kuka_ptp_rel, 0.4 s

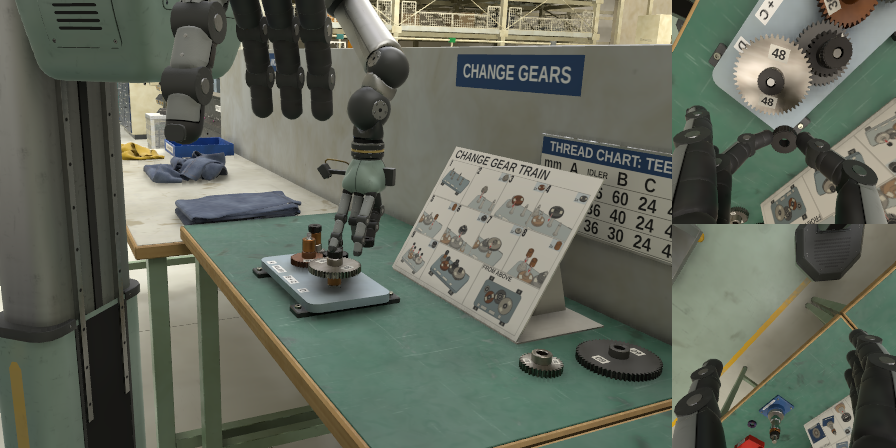R joints -5 122 11 129 -71 27 48, 375 -396 423, 0 0 -100, 0 100 0, 126, tips 0 -75 145, 23 74 147, 0 74 147, -23 74 147. L joints 80 84 -122 135 -58 -29 32, 252 358 131, 0 0 -100, 18 98 0, 22, tips 0 21 144, 23 -83 144, 0 -18 146, -23 -78 145. Torso joints 939. Base. Camera 550 -764 450, -29 92 -25, 95 31 2

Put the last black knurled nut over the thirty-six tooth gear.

R: PTP_REL {A1 -0.46, A2 0.20, A3 0.20, A4 -0.30, A5 0.18, A6 0.05, A7 -0.04}
L: PTP_REL {A1 -4.25, A2 22.94, A3 -1.28, A4 2.04, A5 6.92, A6 0.46, A7 -24.60}
L: GRIP(6.6)
